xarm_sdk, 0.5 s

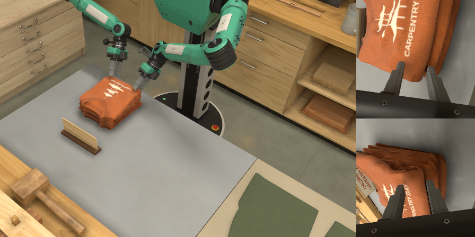R 489 -106 103, 57 25 -78, -81 -2 -59, 36. L 488 42 105, 58 -22 -78, -80 -1 -59, 36. Base. Camera 1526 918 1304, -59 -37 -72, -59 80 8
right.set_servo_cartesian([488.7, -106.1, 102.8, -143.1, 11.4, -80.5])
right.set_gripper_position(278)
left.set_servo_cartesian([488.1, 42.2, 104.5, -142.9, -10.4, -97.3])
left.set_gripper_position(278)
base.move(0.0, 0.0, 0.0)

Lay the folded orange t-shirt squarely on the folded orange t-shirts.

right.set_servo_cartesian([458.0, -116.6, 164.4, -157.3, 12.8, -83.5])
left.set_servo_cartesian([455.8, 49.6, 166.5, -156.7, -11.8, -94.5])
base.move(0.0, 0.1, 0.0)
